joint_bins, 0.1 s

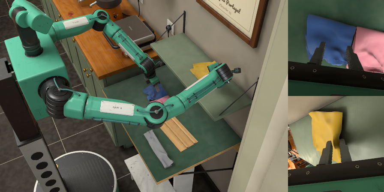R joints 76 33 -59 46 103 -77 12, 832 -283 346, 25 65 -72, 0 -74 -67, 17. L joints 83 12 -119 76 74 -54 75, 670 38 69, 25 0 -97, 0 -100 0, 47. Torso joints 764. Base. Camera 25 -1251 1504, 28 63 -72, 89 -45 -5

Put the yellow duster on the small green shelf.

128 128 128 127 128 127 127 40 128 128 128 128 128 128 128 110 128 128 128 128
